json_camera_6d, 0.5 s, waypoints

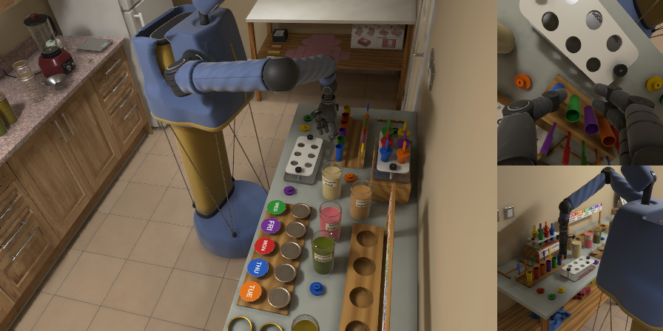R 367 -146 1954, 10 73 68, -35 -61 71, 44, tips 0 -34 176, 15 33 178, -15 33 178. Base. Camera 1397, -11 -73 -68
{"arm": {"position": [0.367, -0.146, 1.954], "rotation": [-0.930, 0.314, -0.193, -0.353, -0.612, 0.708], "gripper": 0.044, "thumb": [0.000, -0.034, 0.176], "index": [0.015, 0.033, 0.178], "middle": [-0.015, 0.033, 0.178]}, "base": [0.000, 0.000, 0.000]}

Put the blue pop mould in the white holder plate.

{"arm": {"position": [0.421, -0.119, 1.910], "rotation": [-0.666, 0.560, -0.493, -0.739, -0.399, 0.543], "gripper": 0.045, "thumb": [0.000, -0.034, 0.176], "index": [0.015, 0.033, 0.178], "middle": [-0.015, 0.033, 0.178]}, "base": [0.000, 0.000, 0.000]}
